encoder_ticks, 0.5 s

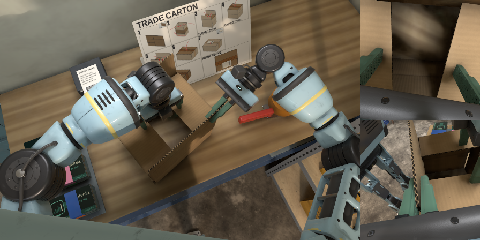R joints 67 52 -50 87 132 -94 -83, 419 -226 275, -37 81 -46, 90 44 5, 5. L joints 102 -7 -94 61 94 -87 86, 483 -95 220, 1 0 -100, 31 -95 1, 110. Torso joints 507. Base. Camera 189 -76 967, 33 -9 -94, -27 -96 -1
2811,2642,1476,3039,3551,981,1105,5,3212,1964,981,2741,3113,1056,3026,110,507,0,0,2048

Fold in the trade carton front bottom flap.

2862,2604,1425,2973,3561,935,1174,0,3209,1966,979,2740,3112,1059,3024,110,506,0,0,2048
